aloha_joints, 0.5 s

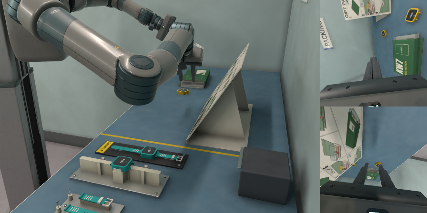R joints 60 43 -65 117 -106 62 -3, 585 -60 133, 22 60 -77, -94 35 1, 40. L joints 93 67 -109 128 14 -40 -10, 667 270 222, 84 -32 -44, -41 16 -90, 0. Torso joints 692. Base. Camera 348 -1182 472, 10 92 -38, 99 -11 -1
[1.614, 1.178, -1.906, 2.232, 0.251, -0.692, -0.177, 0.00, 1.042, 0.746, -1.132, 2.034, -1.854, 1.088, -0.044, 0.31, 0.692, 0.000, 0.000, 0.000]

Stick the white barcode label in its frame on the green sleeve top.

[1.260, 1.094, -1.842, 2.075, -0.176, -0.645, 0.058, 0.00, 1.133, 0.362, -1.197, 1.703, -1.974, 1.113, 0.017, 0.31, 0.693, 0.000, 0.000, 0.000]
